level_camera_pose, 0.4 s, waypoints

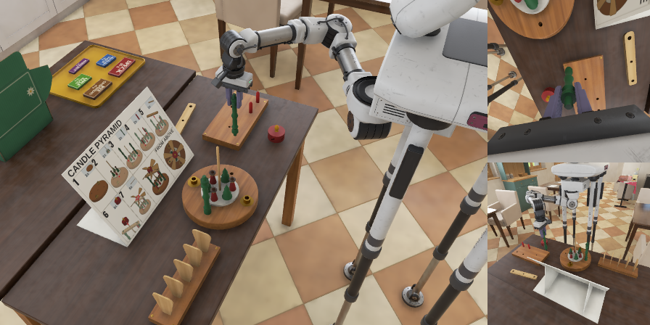R -29 934 1133, 0 100 0, -92 0 40, 23. Base. Camera 1146, 0 73 68, 100 0 0
R493733533500600500408500540023 B500500500

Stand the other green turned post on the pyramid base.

R491735504500600500408500540000
